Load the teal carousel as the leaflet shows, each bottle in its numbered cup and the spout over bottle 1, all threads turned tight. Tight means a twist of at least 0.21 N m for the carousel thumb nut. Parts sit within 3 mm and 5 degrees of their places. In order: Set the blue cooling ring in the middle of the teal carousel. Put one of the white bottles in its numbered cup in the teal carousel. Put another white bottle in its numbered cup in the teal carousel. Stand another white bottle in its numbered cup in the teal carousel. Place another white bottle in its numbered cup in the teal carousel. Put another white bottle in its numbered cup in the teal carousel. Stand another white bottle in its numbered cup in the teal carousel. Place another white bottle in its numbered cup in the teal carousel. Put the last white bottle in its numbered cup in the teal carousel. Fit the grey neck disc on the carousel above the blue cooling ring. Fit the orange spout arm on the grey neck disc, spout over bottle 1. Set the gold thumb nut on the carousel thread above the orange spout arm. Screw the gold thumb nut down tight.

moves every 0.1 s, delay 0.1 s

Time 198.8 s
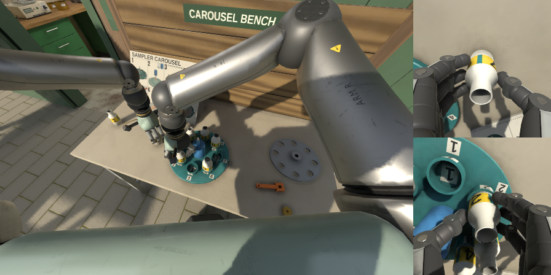C555 R472632318496600500400496494042t500472645i523522646m500532648r477521646e542526318 L438634347500600500442500581038t500527645i523476646m500472647r477476646e392529299

R500488499t500497500i500506500m500502499r500507500 Lt500491498i500504499m500510498r500504499
R501476499t500495500i500507501m500504500r500508501e503484495 L501498499m500511498r500504499
R503462499501499500500t500494500i500508501r500508501e507474491 L501490499
R506452501500497500500m500502500r500506501e511471489 L501479499t500492498i500503500m500513498
R513450504500496499500 L502467498m500513497
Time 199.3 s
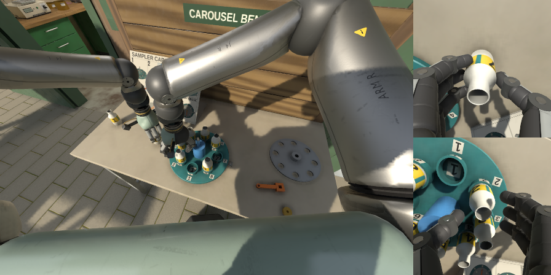C555 R472619318496600501400496493054t500465645i523533647m500537647r477533647e543519316 L438631347500600500442500581037t500525644i523479645m500471647r477481645e392528298

R522454509500496499500m500498500 L504458498e502478492
R533465516500496500500 L508453497e505475492
R542479521500497500500 L514453496499500500500e508476494
R548494524500497499500 L522456493e513477497
R548505524500496499500 L529462490e519473497
